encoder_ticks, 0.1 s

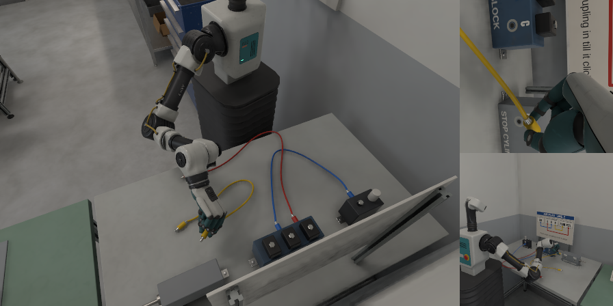R joints 15 50 110 27 -67 -20, 535 -502 973, 29 -57 -77, 92 40 5, 4, tips 13 33 124, 16 59 126, 7 45 63, -10 43 57, -22 42 51. Torso joints 317. Base. Camera 806 -585 1700, -51 33 -80, 57 82 -3
2215,2615,3301,2350,1291,1820,4,13,33,124,16,59,126,7,45,63,-10,43,57,-22,42,51,317,0,0,2048

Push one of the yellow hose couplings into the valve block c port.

2213,2618,3304,2351,1292,1823,0,15,42,122,17,51,123,7,45,63,-10,43,57,-21,41,51,317,0,1,2048
